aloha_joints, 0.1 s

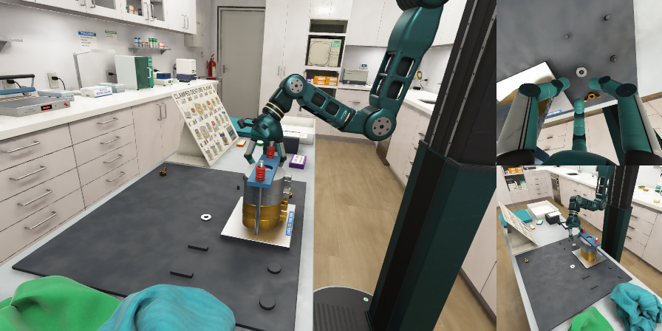R joints -7 2 115 17 -80 157, 431 76 976, -1 0 -100, -84 -54 1, 37, tips 0 -27 153, 23 13 152, -23 13 153. Torso joints 827. Base. Camera 397 826 1287, 10 -92 -38, -99 -13 5
[-0.124, 0.035, 1.999, 0.289, -1.405, 2.746, 0.25, 0.000, -0.027, 0.153, 0.023, 0.013, 0.152, -0.023, 0.013, 0.153, 0.827, 0.000, 0.000, 0.000]

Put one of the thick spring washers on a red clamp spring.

[-0.125, 0.006, 1.929, 0.260, -1.289, 2.760, 0.25, 0.000, -0.026, 0.152, 0.023, 0.013, 0.152, -0.023, 0.013, 0.153, 0.827, 0.000, 0.000, 0.000]
